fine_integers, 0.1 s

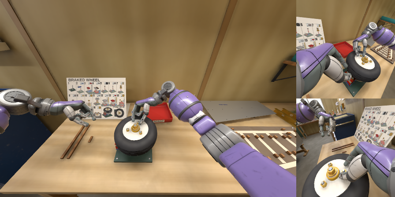R 508 56 992, -64 33 -69, 46 89 0, 13, tips 16 27 125, 15 65 126, 6 44 74, -10 41 66. L 454 247 1046, -32 -67 -67, -90 43 0, 9, tips 15 -30 125, 15 -64 125, 6 -44 74, -10 -40 66. Base. Head 0 34. Camera 164 0 1359, 83 0 -56, 0 -100 0
50764,5561,99164,-5547,-22845,-2318,1292,1564,2661,12517,1498,6542,12592,612,4362,7405,-995,4062,6602,45386,24692,104611,12698,-19997,5644,908,1477,-2973,12451,1513,-6376,12504,605,-4385,7441,-991,-3998,6597,0,0,0,12,6004

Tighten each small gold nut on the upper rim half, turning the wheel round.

50765,5665,99665,-5556,-22843,-2344,0,1367,3141,12436,1491,6539,12495,572,4348,7342,-993,4062,6612,45415,24721,104589,12697,-19994,5644,891,1429,-2915,12443,1473,-6427,12500,583,-4396,7400,-993,-3998,6607,7,-4,-1,8,6003
